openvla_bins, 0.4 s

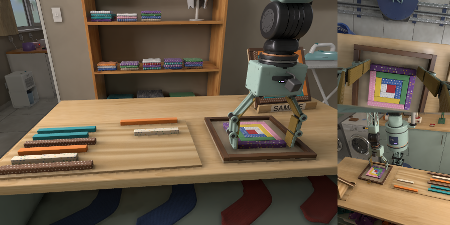R 278 92 657, 1 92 40, -100 2 -4, 156. Base. Camera 371, 0 -92 -40

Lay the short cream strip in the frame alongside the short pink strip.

125 113 122 128 128 128 225 128 128 128
